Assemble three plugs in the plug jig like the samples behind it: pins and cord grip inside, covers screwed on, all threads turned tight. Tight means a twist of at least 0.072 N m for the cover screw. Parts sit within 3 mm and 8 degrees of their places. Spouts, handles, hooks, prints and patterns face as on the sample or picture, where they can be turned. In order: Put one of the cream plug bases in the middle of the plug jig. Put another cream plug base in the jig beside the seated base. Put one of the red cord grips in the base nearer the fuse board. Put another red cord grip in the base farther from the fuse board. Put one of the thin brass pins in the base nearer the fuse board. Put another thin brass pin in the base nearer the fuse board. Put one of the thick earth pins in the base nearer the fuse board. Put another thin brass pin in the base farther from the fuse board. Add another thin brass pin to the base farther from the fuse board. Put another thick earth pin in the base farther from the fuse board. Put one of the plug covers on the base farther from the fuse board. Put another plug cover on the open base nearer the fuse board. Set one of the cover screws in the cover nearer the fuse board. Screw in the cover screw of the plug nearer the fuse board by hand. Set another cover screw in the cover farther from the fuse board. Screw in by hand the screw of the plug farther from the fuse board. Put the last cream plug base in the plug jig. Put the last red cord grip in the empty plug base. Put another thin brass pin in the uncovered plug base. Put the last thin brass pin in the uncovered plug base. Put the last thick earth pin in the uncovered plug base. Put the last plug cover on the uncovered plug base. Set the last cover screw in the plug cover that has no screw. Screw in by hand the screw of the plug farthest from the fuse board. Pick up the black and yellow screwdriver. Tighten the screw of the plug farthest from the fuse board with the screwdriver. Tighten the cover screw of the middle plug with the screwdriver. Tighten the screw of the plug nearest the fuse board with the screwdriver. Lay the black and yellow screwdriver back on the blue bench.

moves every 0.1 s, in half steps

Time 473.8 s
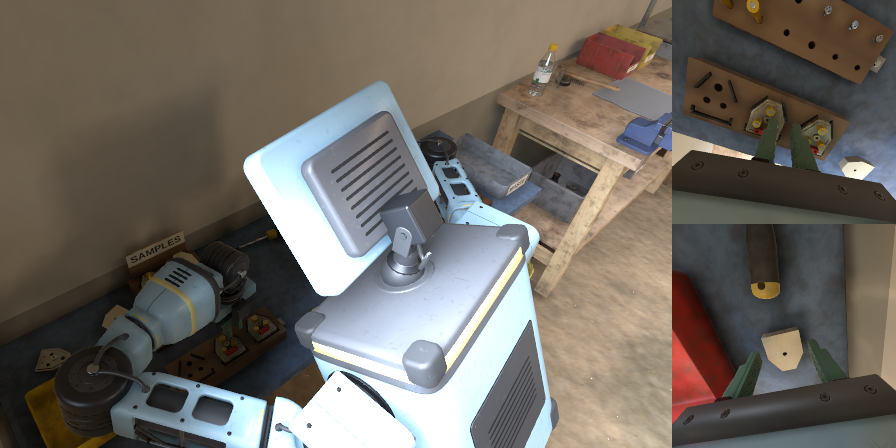C543 R501735518500600500433500574065e576673504 L461724404500600501558499581019e427661332

L591494544500430500540
L598498547499424498540
L600498547499422498540
L600500547500422500530
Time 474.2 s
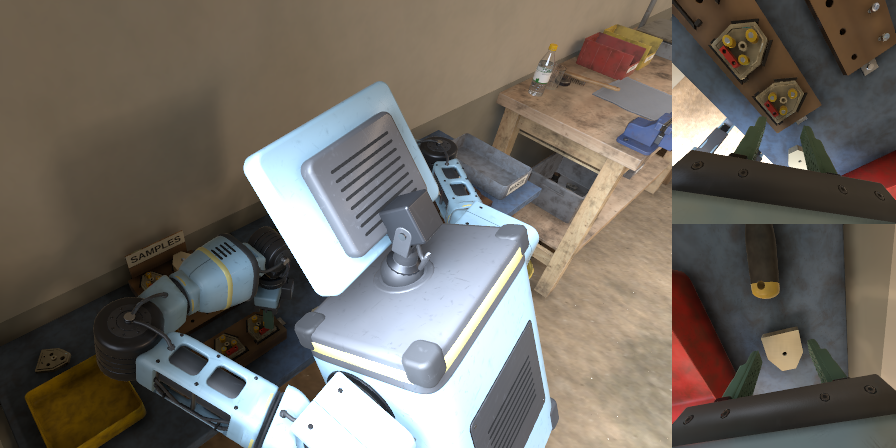C543 R501735518500600500433500574065e576673504 L483724414500600500505500600056e433658351

L599500548500422500500e551484594
L598504547500422500500
L595512543500426500500
L579528535502438499500
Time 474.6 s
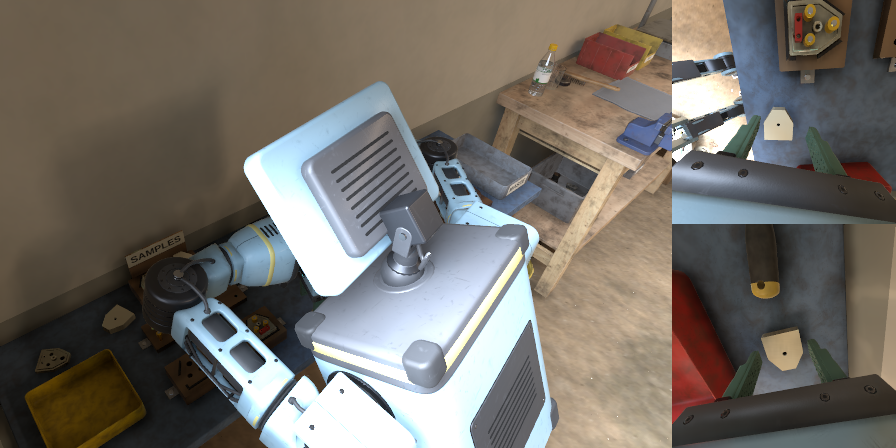C543 R501735518500600500433500574065e576673504 L504726423500600499452500588064e445656371

L558542527502454499500
L529542516502474499500
L508534504
L499520498
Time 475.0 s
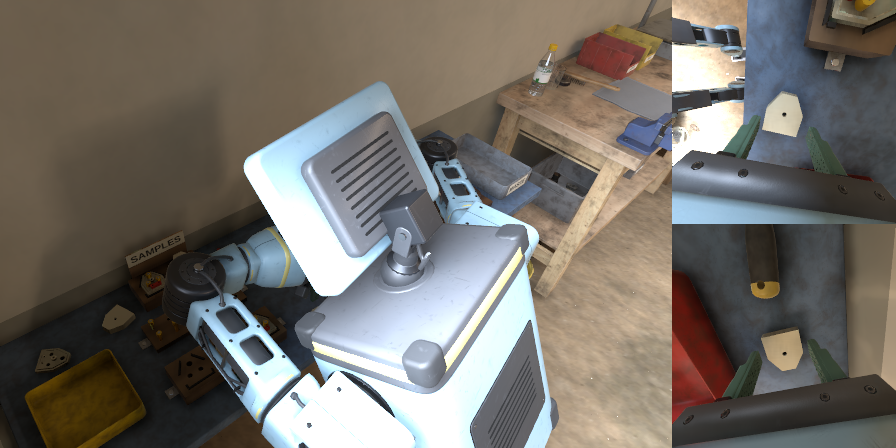C543 R501735518500600500433500574065e576673504 L510734426500600500438500579064e451661378

hold
hold
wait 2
L500506500
L502512499500502500500
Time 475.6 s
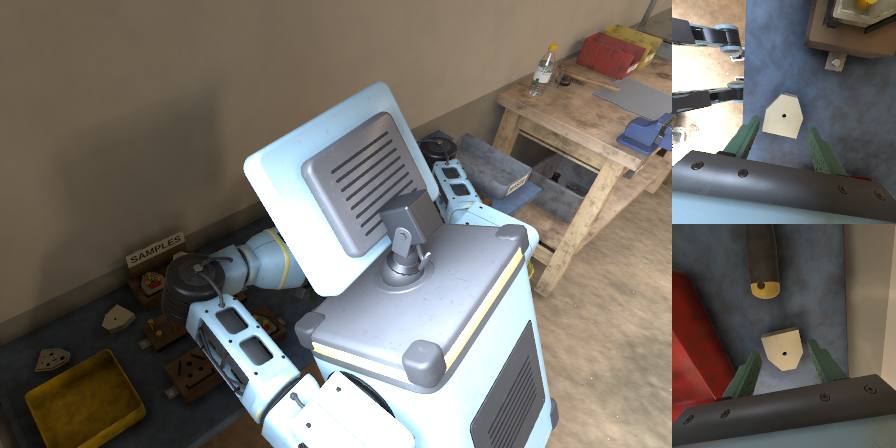C543 R501735518500600500433500574065e576673504 L509735426500600500438500579064e450661378

L500522497
L500528497
L500524497
L500516500
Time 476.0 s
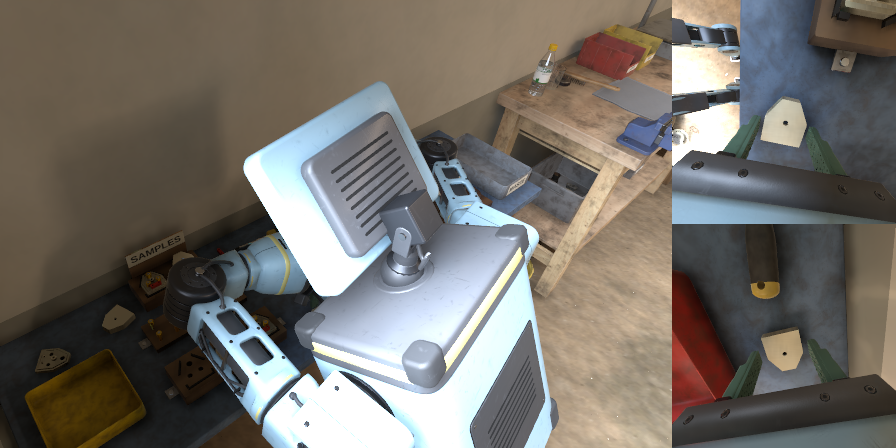C543 R501735518500600500433500574065e576673504 L510740425500600500439500579064e450664379

L500510500
hold
L500500500
L500500500500502500460
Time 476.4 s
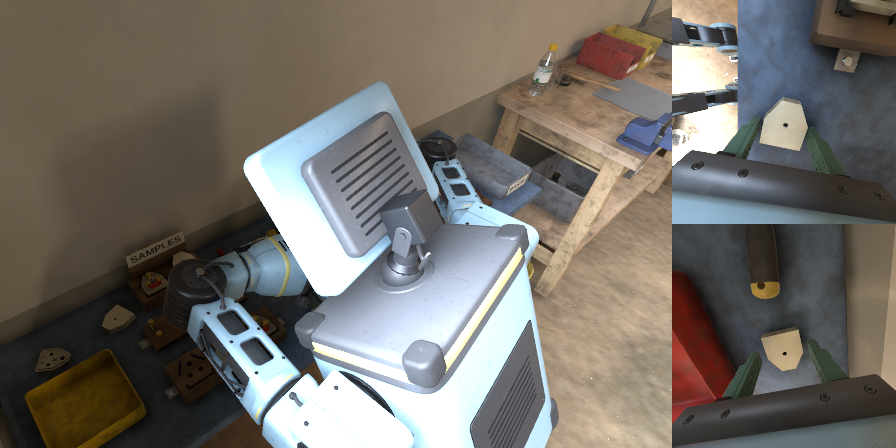C543 R501735518500600500433500574065e576673504 L510741425500600500439500579064e450665379

L500500500500502500460
L500500500500500500460
L500500500500500500460
L500500500500500500490
L500500500500500500490
L500500500500500500490
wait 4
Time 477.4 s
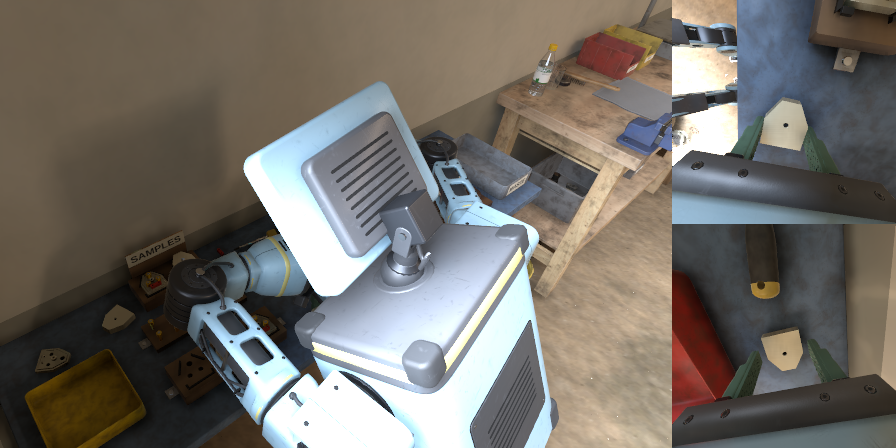C543 R501735518500600500433500574065e576673504 L510741425500600500440500580053e450665379

L500486500
L499468498
L491444494500508500500
L478428487500520500500e485452474
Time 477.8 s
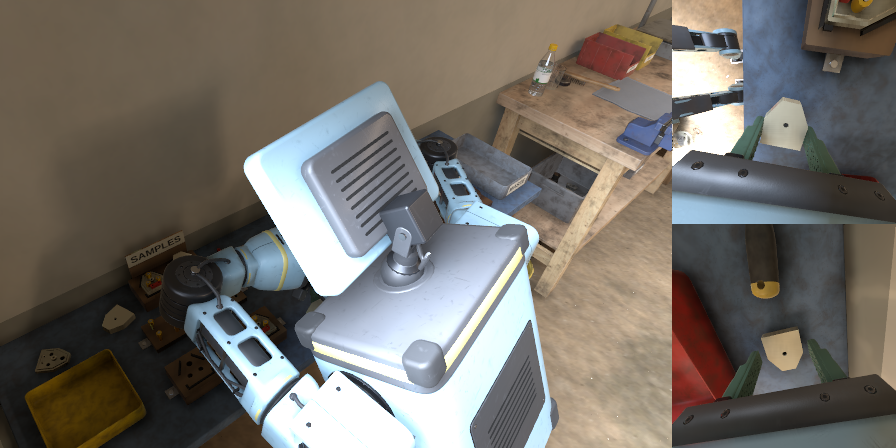C543 R501735518500600500433500574065e576673504 L509734425500600500442500581053e449661377

L453432470500542500500e466458451
L429448459500564500500
L413472448497574500500
L406488445498576501500
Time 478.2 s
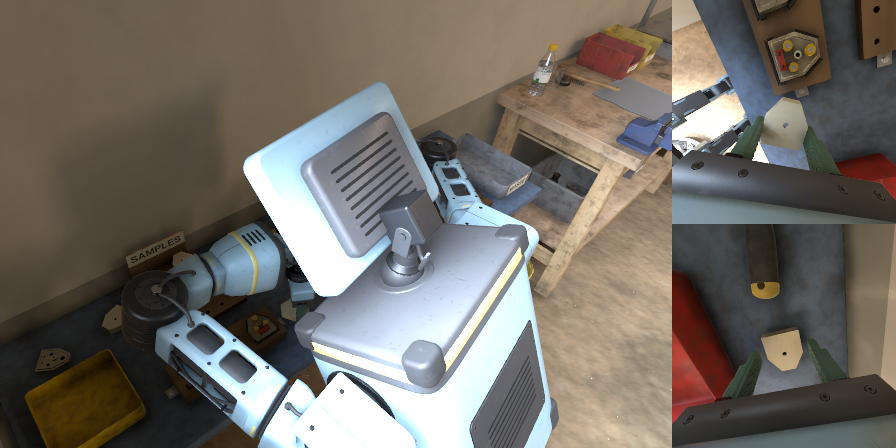C543 R501735518500600500433500574065e576674504 L492723415500600500487500599053e440656363

L405500444500578500500
L404502442500578500500e456512398
L404500442498578501500e464506399
L406500445498578501500e475508404
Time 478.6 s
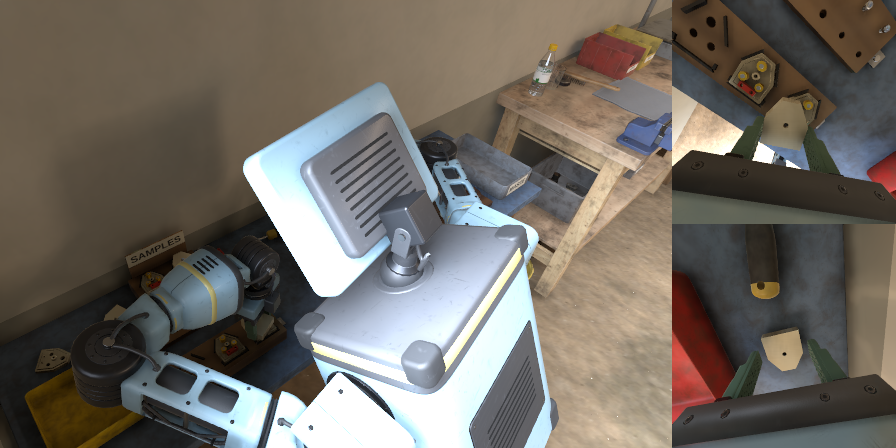C543 R501735518500600500433500574065e576674504 L474723405500600501537499593053e430658341

L418502451497570500500
L432502459500558500500
L455512474500538500500
L479516488500518500500
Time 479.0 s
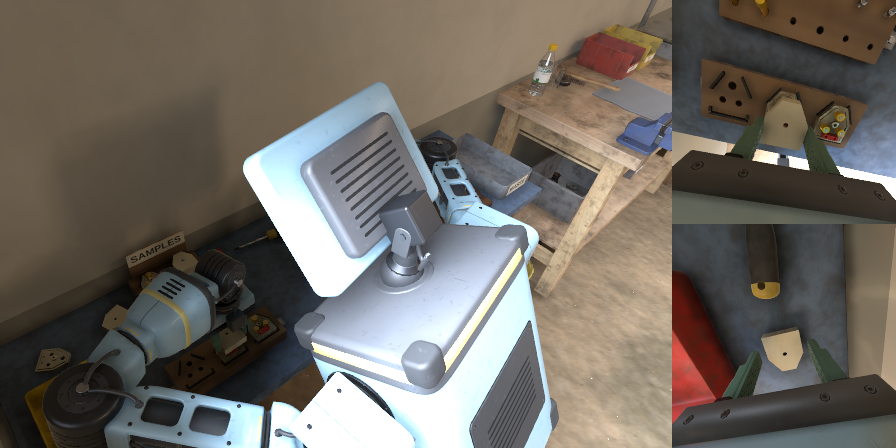C543 R501735518500600500433500574065e576674504 L459724396500600500572499570053e427661325

L495512496498506501500
hold
hold
hold
hold
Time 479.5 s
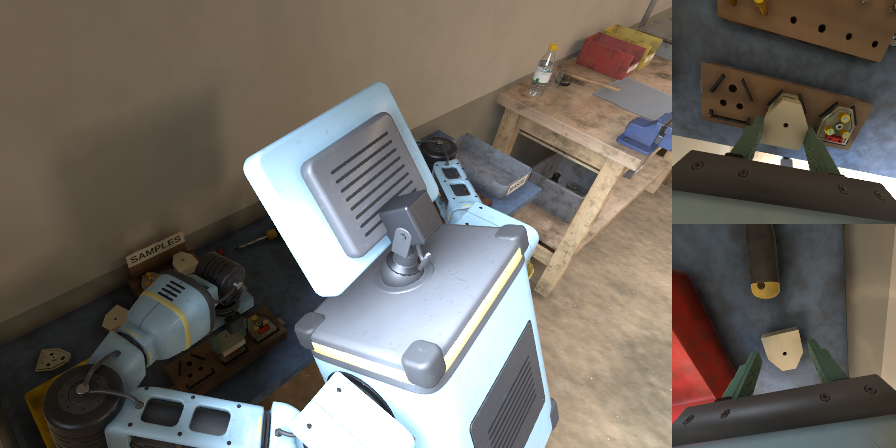C543 R501735518500600500433500574065e576674504 L458725395500600500574500568053e427662325

L498506501
L498512501
L500520500503500500500
L500522500
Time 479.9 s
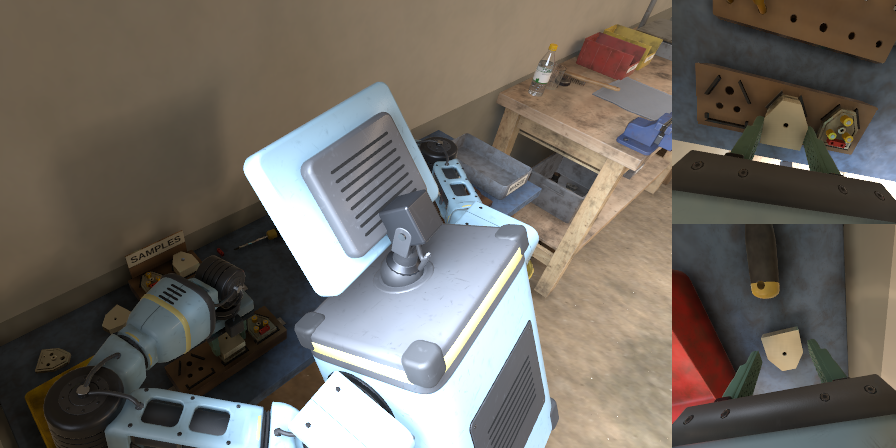C543 R501735518500600500433500574065e576674504 L458728396500600500574500568053e426664325

L499518498
L500512500
L500508500
hold
hold
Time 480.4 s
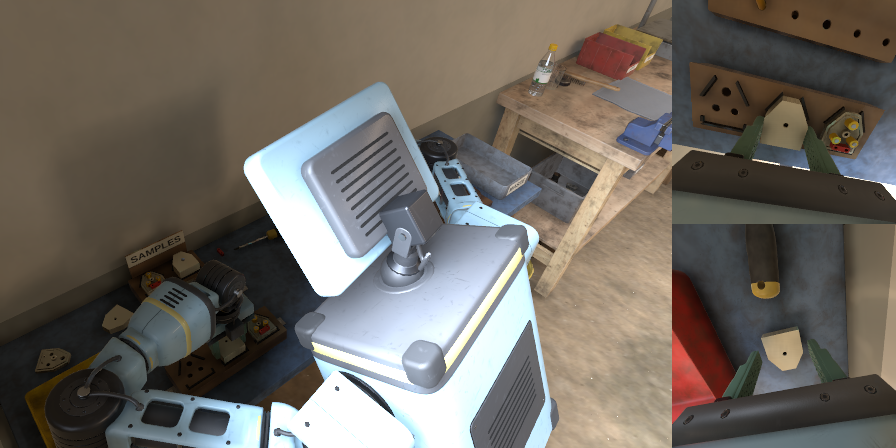C543 R501735518500600500433500574065e576674504 L458730395499600501574500568053e426665325

L500504500500500500510
L500504500500500500509
hold
hold
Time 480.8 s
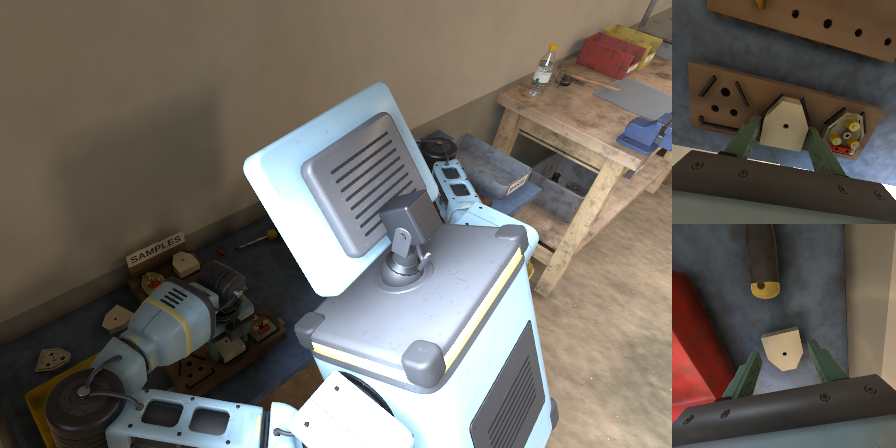C543 R501735518500600500433500574065e576674504 L458731395500600501574500568062e426665325

L500498500
hold
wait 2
L500488500
L496476498
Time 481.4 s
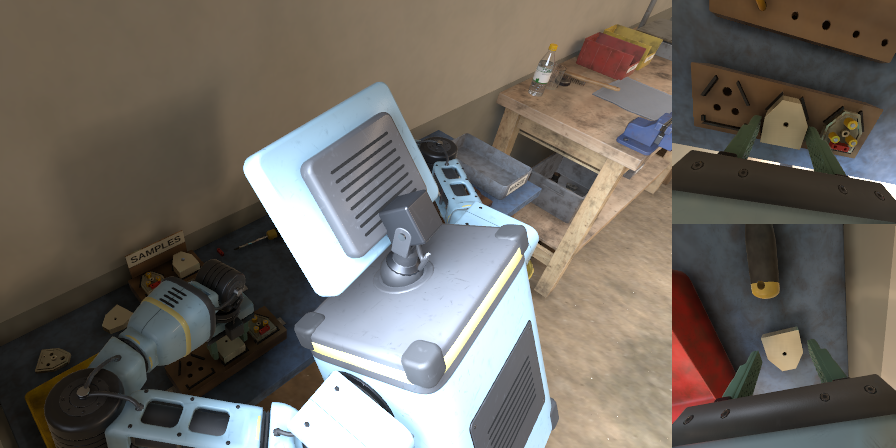C543 R501735518500600500433500574065e576674504 L458729395499600501574500568062e426665325

L478466491e500480477
L456464481e502476463
L431472472
L414484465
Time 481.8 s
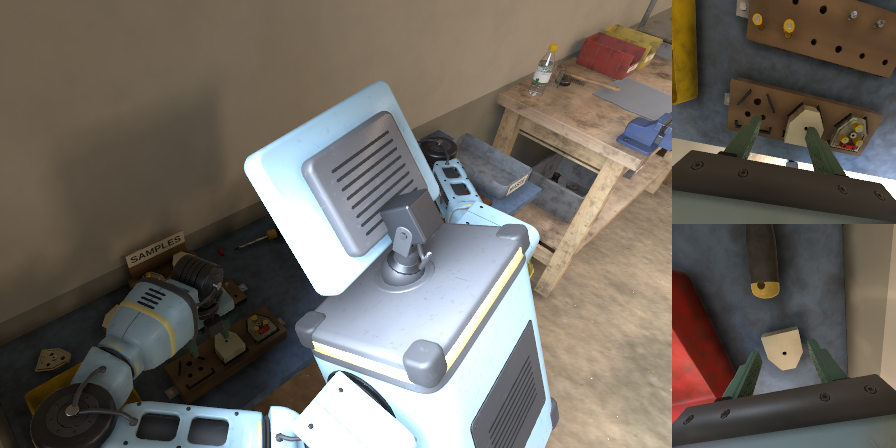C543 R501735518500600500433500574065e576673504 L449723392499600501574500568062e427661317

L406490461
L404490459
L407490460
L407490460
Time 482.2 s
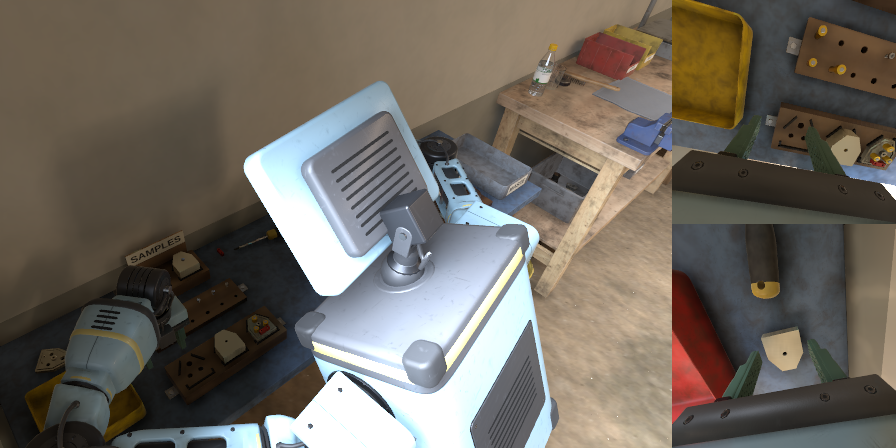C543 R501735518500600500433500574065e576673504 L426720382500600501574500568062e428663305

L406488461499500498500e506496471
L407490463
L414492465
L427496470
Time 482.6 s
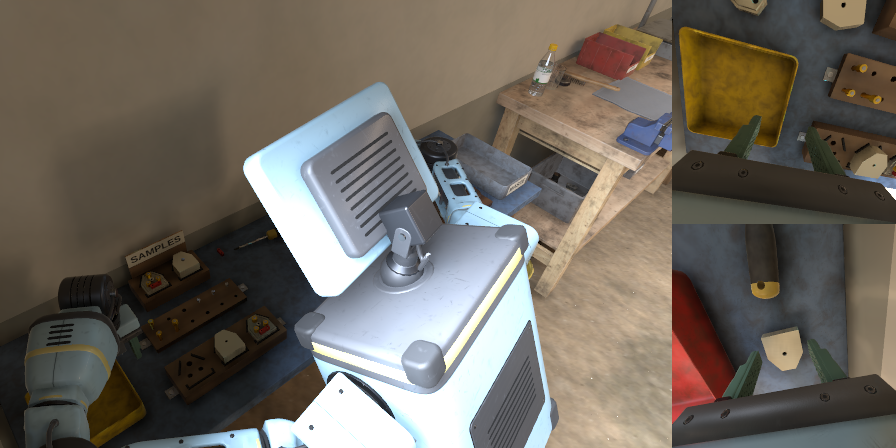C543 R501735518500600500433500574065e576674504 L406718375501600500574499568062e429663300

L453506480
L478514491
L493512498
hold
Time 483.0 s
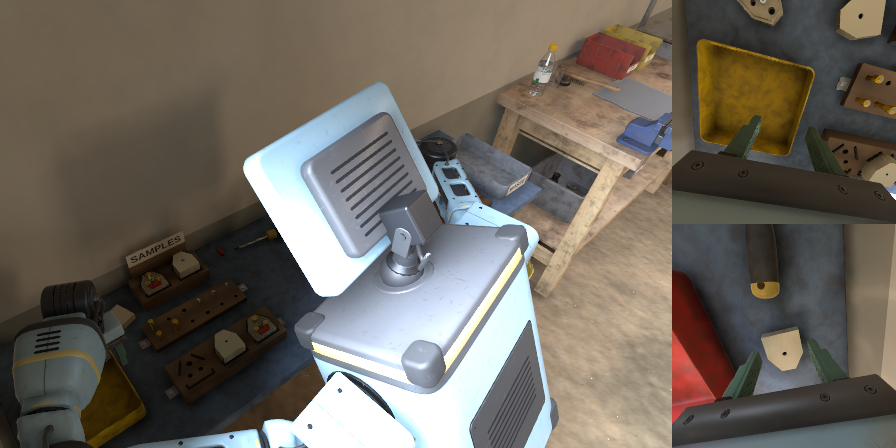C543 R501735518500600500433500574065e576674504 L401720373500600500574500568062e429664300

hold
hold
R500506500
R502514499
R502522499
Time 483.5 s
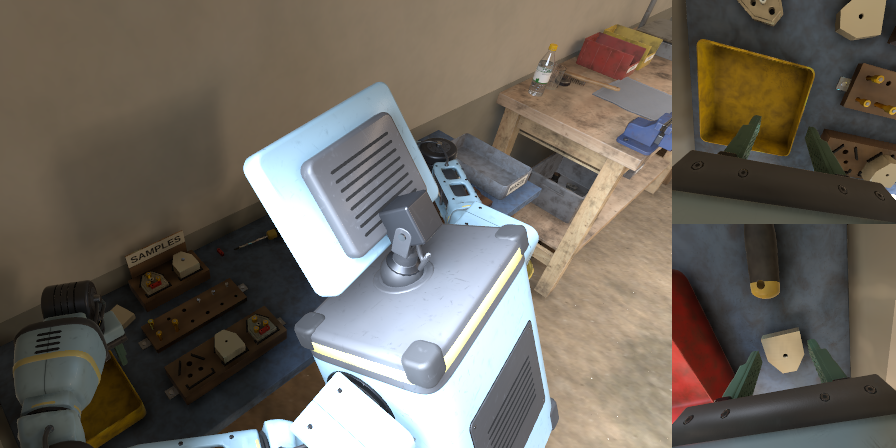C543 R501737518501600500433500574065e576674504 L401720373500600500574500568062e429664300

R503526500
R501522502
R500516500500498500500
R500508500
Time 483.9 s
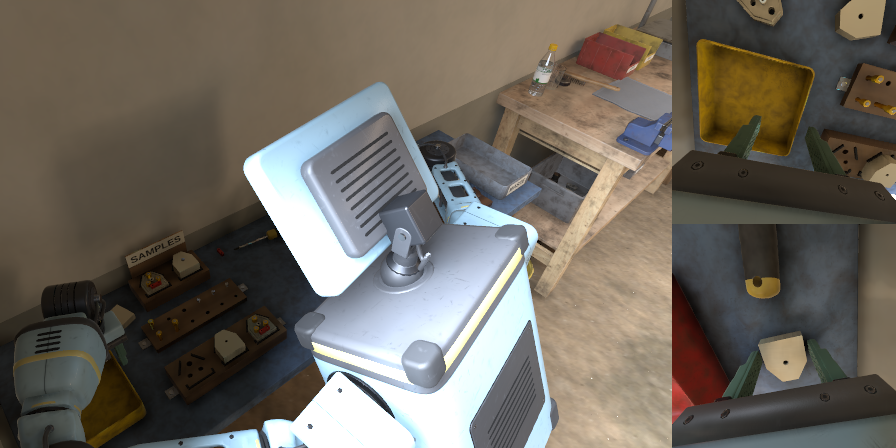C543 R501741518501600500432500574065e576676504 L401720373500600500574500568062e429664300

hold
R500500500
R500500500500500500460
R500500500500500500460
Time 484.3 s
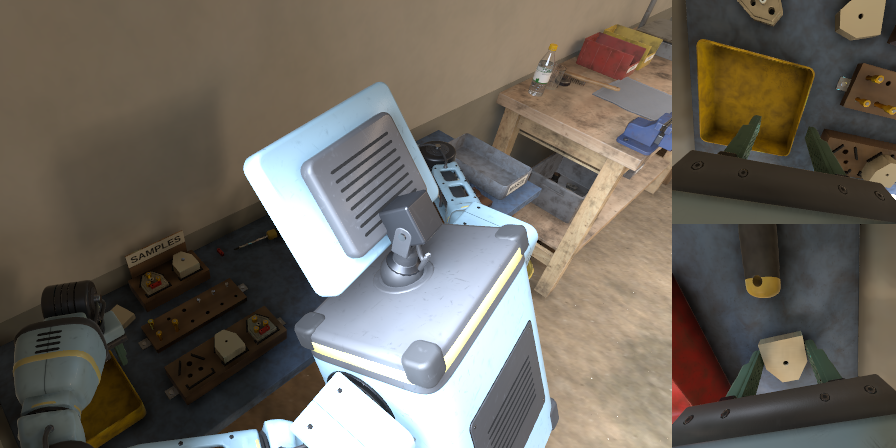C543 R501741518500600500432500574058e576676504 L401720373500600500574500568062e429664300

R500500500500500500460
R500500500500500500490
R500500500500500500490
R500500500500500500490
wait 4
R500486500
R499468498
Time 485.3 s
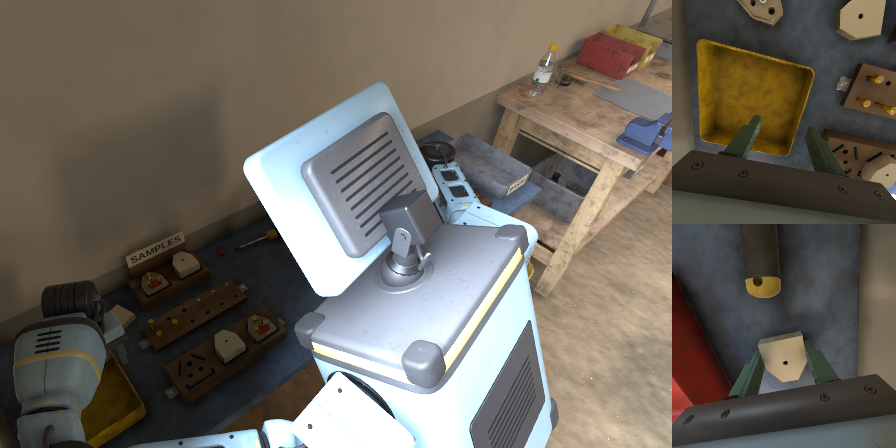C543 R501740518500600500432500574054e576676504 L401720373500600500574500568062e429664300

R495442486500494500500e503472500
R493426470500488500500e500466500
R485432441500474500500e494470499
R478452414500462500500
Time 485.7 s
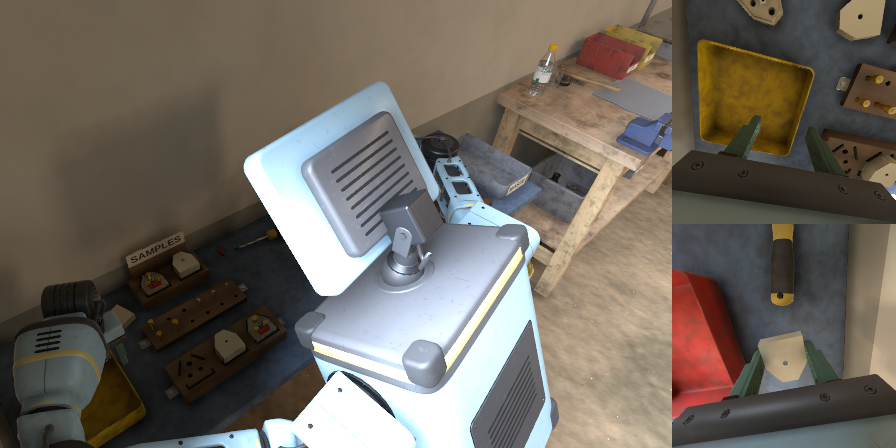C543 R500728513500600501428500569054e576670504 L401720373500600500574500568062e429664300

R473474398500456500500 L500502500
R471488392500456500500
R473500390499456498500e460496493
R473500390497454500500e453494490
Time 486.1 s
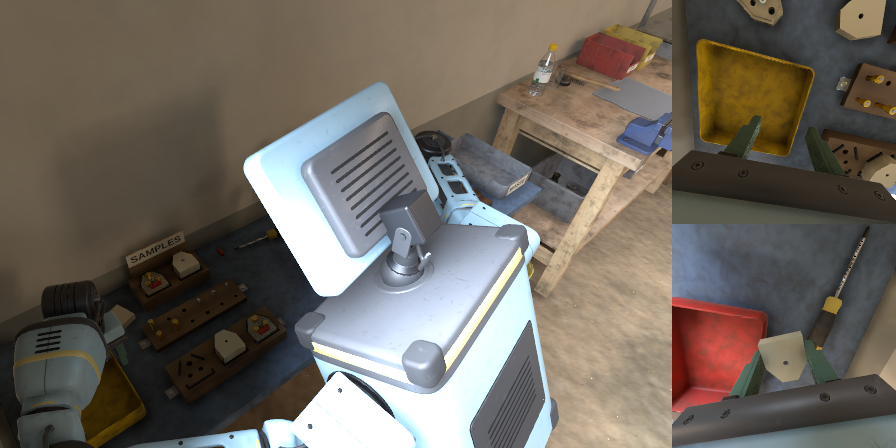C543 R494723491500600501409500542054e569669503 L402720373500600500574500568062e429664300

R471500392498454501500e445496487
R471500392500456500500e440498483
R473500390500456500500e433498478
R473500390500456500500e430498473
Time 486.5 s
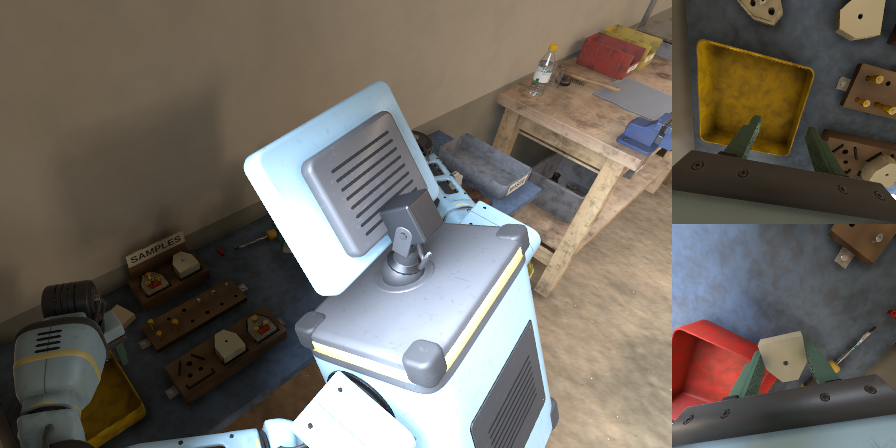C543 R488723467500600501400500509054e556668499 L402720373500600500574500568062e429664300

R473500390498456501500e425502467
R470498390498456501500e423498461
R471500392500456500500
R471500392500456500500
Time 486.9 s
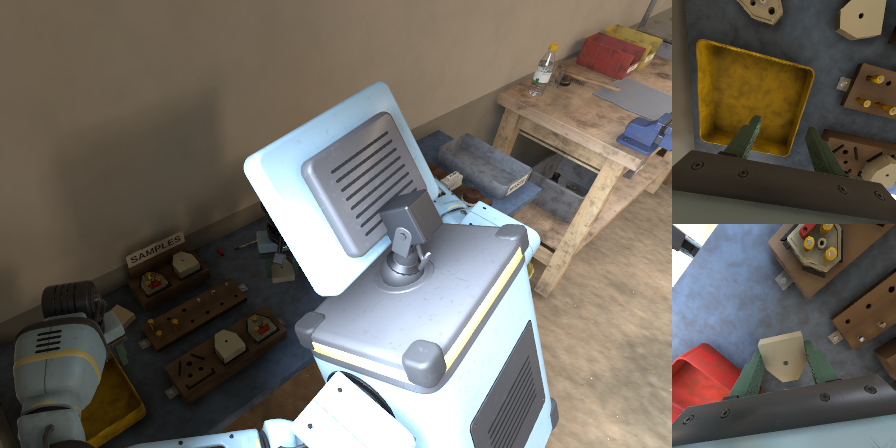C543 R481723440500600501404500472054e540667491 L402720373500600500574500568062e429664300

R473500390498456501500
R474500392498456501500
R474502399500458500500e435496437
R477504412500464500500
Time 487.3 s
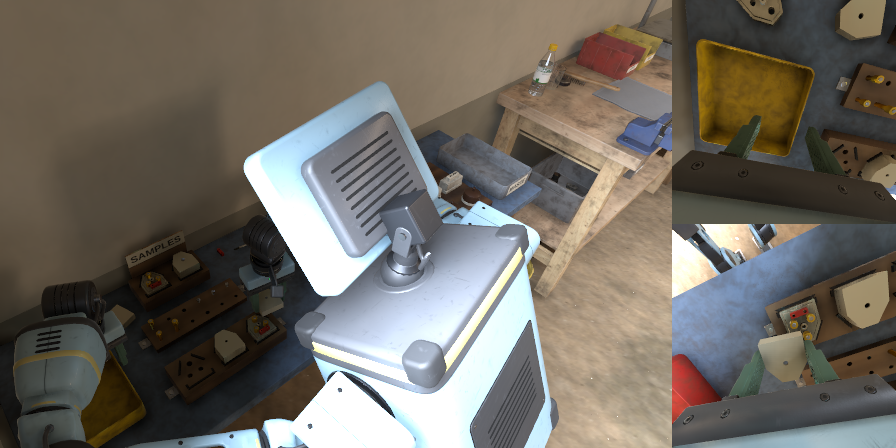C543 R475723417500600500419500442054e524668477 L402720373500600500574500568062e429664300

R485508444500478500500
R492514473498490501500
R498512491498496501500
hold
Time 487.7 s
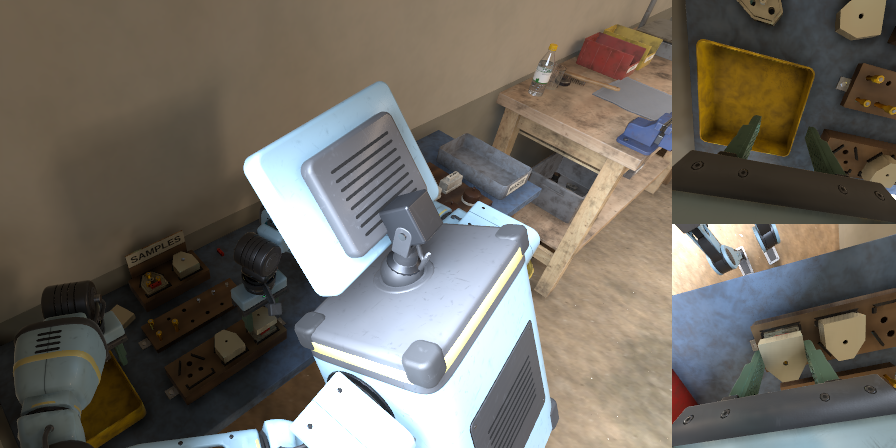C543 R473726409500600500426500433054e519669472 L402720373500600500574500568062e429664300

R500500500
hold
hold
R498506501
R498514501
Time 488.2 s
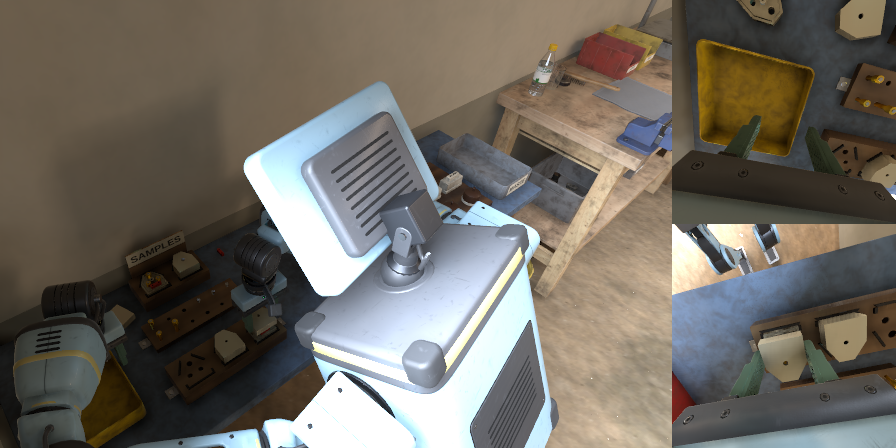C543 R473727409500600500426500433054e519669472 L402720373500600500574500568062e429664300

R500520500
R499520498
R499518498
R500514500502500499500
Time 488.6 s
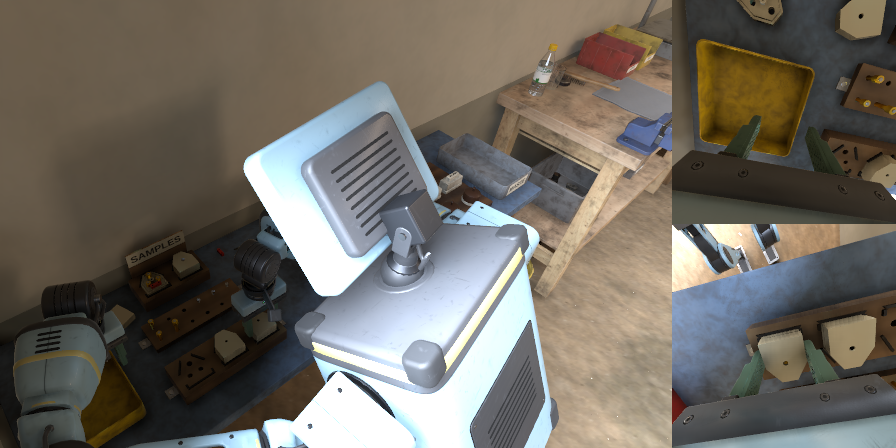C543 R473731409500600500426500433054e519672471 L402720373500600500574500568062e429664300

hold
hold
R500502500500500500510
R500502500500500500509
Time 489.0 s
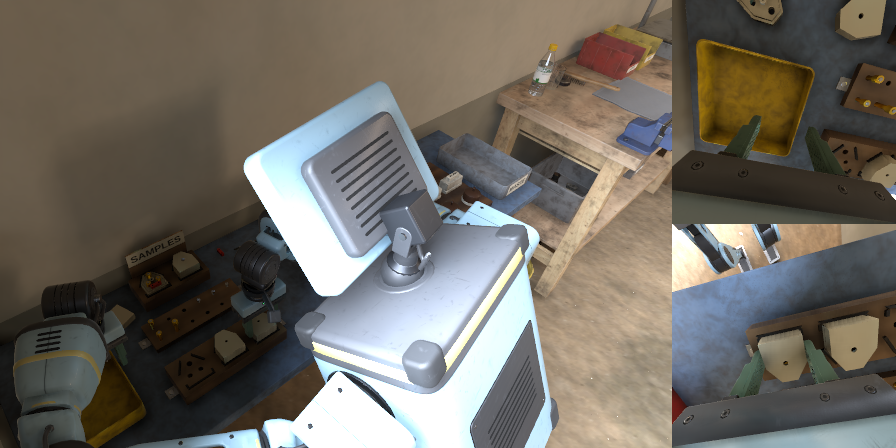C543 R473731409500600501426501433060e518672471 L402720373500600500574500568062e429664300

hold
hold
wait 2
R500488500
R498478504500502500500
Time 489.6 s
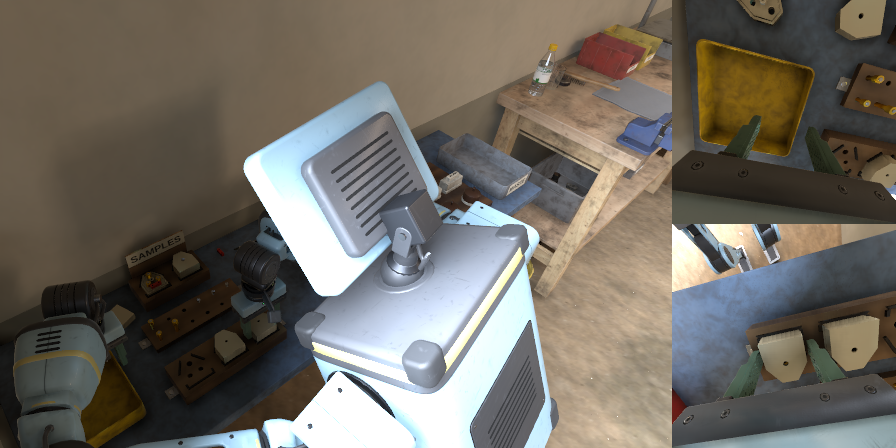C543 R473730409500600501426501433063e518672471 L401720373500600500574500568062e429664300

R488470517500514500500
R477470532500530500500
R460482553500546500500e508486511
R446494571500560500460e508492511
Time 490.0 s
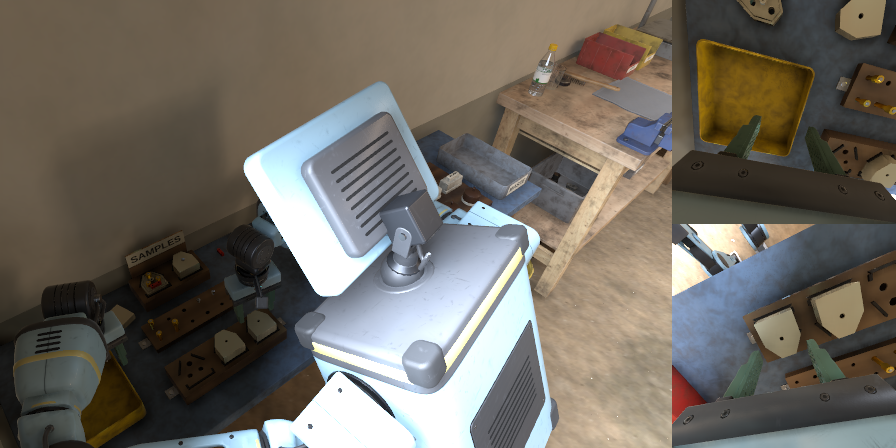C543 R468725416500600501413500450063e520669473 L402720373500600500574500568062e429664300

R440500580500568500460e506500508
R440500580500570500464e506500505
R440504580500570500500e503502500
R443510578500566500500e495506494
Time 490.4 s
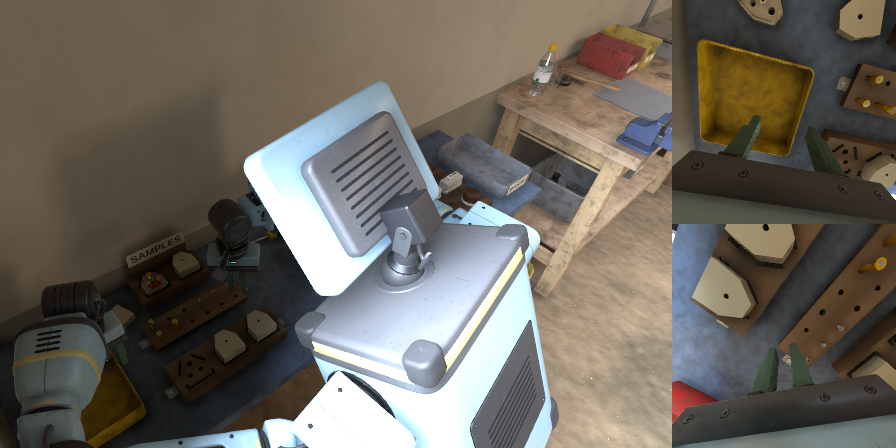C543 R455725433500600500400500500017e520669474 L401720373500600500574500568062e429664300

R454524562500554500500e494514492
R465532544501540502500
R482534523501522502500
R495526506
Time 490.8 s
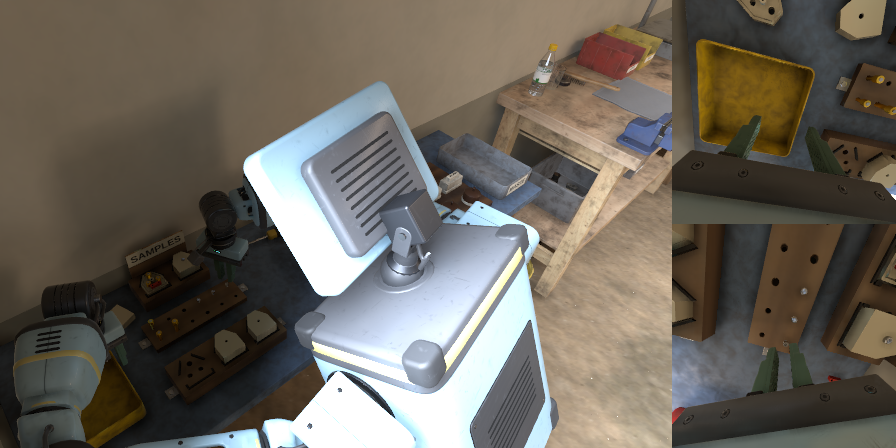C543 R447731443500600500405500531017e519672472 L401720373500600500574500568062e429664300

R500514500
hold
hold
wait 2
R498508501
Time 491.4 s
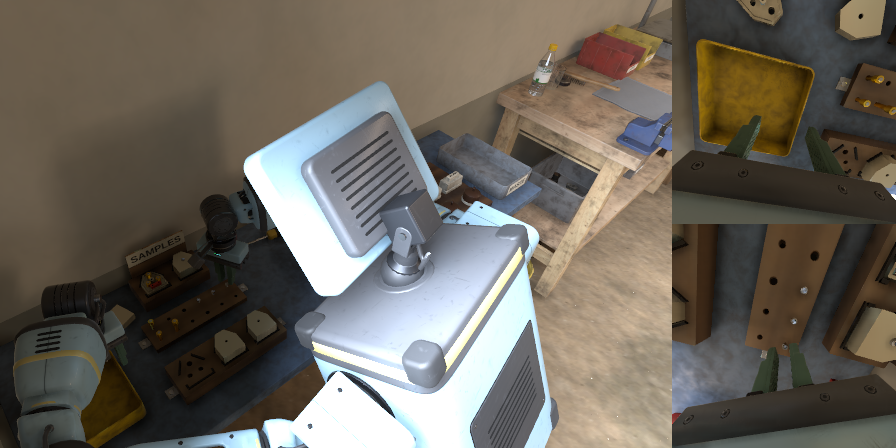C543 R447733443500600500405500531017e519673472 L402720373500600500574500568062e429664300

R498516501
R498522501
R500518500
R500510500
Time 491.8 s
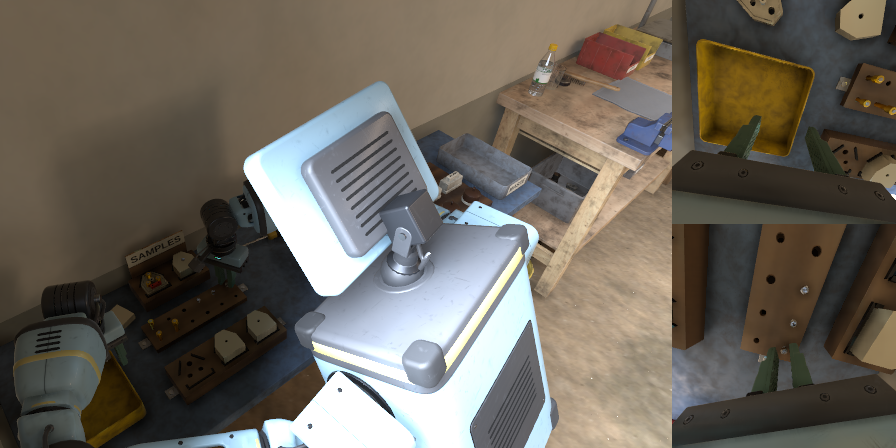C543 R447736444500600500405500531017e519676472 L401720373500600500574500568062e429664300

hold
hold
R500500500500500500483
hold
hold
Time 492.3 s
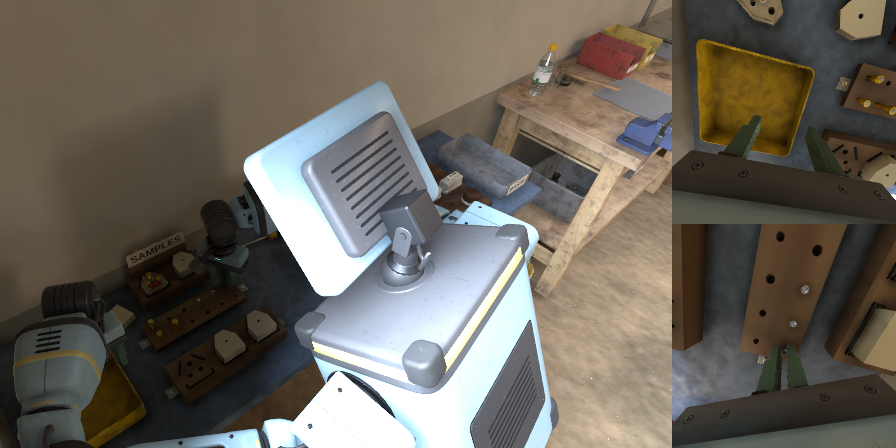C543 R447737444500600500405500531009e519676471 L402720373500600500574500568062e429664300

hold
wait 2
R500490500
R500476497
R502452496
